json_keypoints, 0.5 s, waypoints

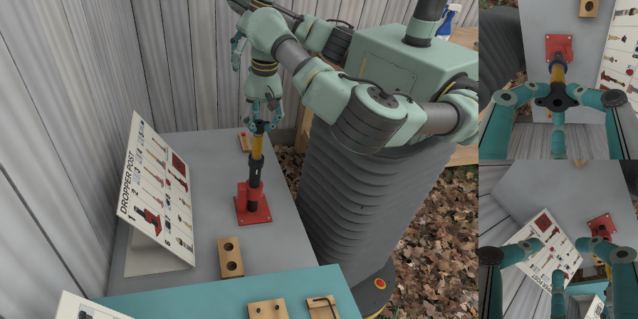R 355 -303 410, 29 -8 -95, -9 99 -10, 50, tips 0 -33 146, 29 16 146, -29 16 146. L 419 -90 345, -1 -3 -100, 98 20 -2, 28, tips 0 20 146, 17 -10 146, -22 -12 146. Base. Camera 797 452 799, -38 -65 -66, -87 49 3
{"right": {"points": [320.3, -293.5, 524.0, 358.0, -337.3, 413.2, 352.0, -267.8, 405.9], "thumb": [0.0, -33.2, 146.0], "index": [28.7, 16.4, 146.2], "middle": [-28.7, 16.2, 146.3]}, "left": {"points": [420.6, -87.4, 465.1, 442.4, -85.6, 344.8, 395.9, -95.2, 345.6], "thumb": [0.0, 19.7, 145.7], "index": [17.4, -10.1, 145.5], "middle": [-22.2, -12.3, 146.1]}, "base": [0.0, 0.0, 0.000]}

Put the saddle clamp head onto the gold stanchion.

{"right": {"points": [320.0, -293.6, 524.1, 357.8, -337.0, 413.2, 351.8, -268.3, 405.9], "thumb": [0.0, -33.3, 146.0], "index": [28.0, 16.5, 146.1], "middle": [-27.9, 16.1, 146.2]}, "left": {"points": [420.7, -87.7, 457.4, 435.0, -87.4, 337.2, 403.7, -93.9, 337.7], "thumb": [-1.0, 15.9, 144.0], "index": [9.5, -11.2, 143.1], "middle": [-5.5, -3.5, 138.3]}, "base": [0.1, 0.0, 0.000]}
